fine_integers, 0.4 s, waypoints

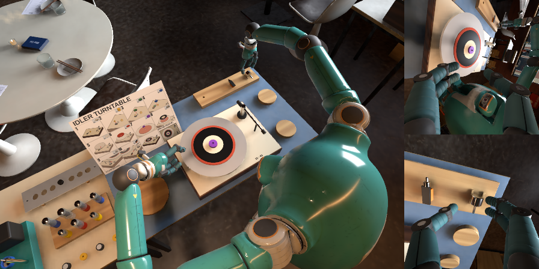R 580 -489 89, -1 0 -100, -6 -100 0, 50, tips 0 -34 145, 12 33 147, -12 33 147. L 430 188 281, -4 -77 -64, -2 -64 77, 44, tips 0 31 145, 12 -30 147, -12 -30 146. Base. Camera 112 384 1063, 35 -35 -87, -76 -65 -4
58024,-48905,8915,31379,-1012,-233,5005,0,-3428,14525,1152,3288,14672,-1151,3286,14650,42976,18783,28120,22680,-435,-320,4383,0,3111,14529,1151,-3006,14666,-1151,-2958,14621,0,0,0

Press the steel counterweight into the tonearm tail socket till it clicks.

58260,-49967,8270,31340,-1004,-163,5001,0,-3438,14522,1152,3297,14665,-1152,3263,14640,42934,18820,28149,22672,-440,-322,4368,0,3142,14562,1151,-2968,14589,-1151,-2980,14611,2,10,0
